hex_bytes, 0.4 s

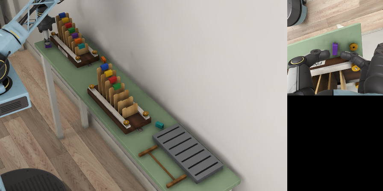R -578 1244 2026, 0 100 0, -26 0 97, 26, tips 0 -26 158, 30 121 160, 0 24 160, -30 124 157. Base. Camera 1284, 0 63 77, 100 0 0

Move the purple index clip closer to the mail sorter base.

7FC8018C380B7E47E1E828008358008007ED8128007A17FE800800800800800800
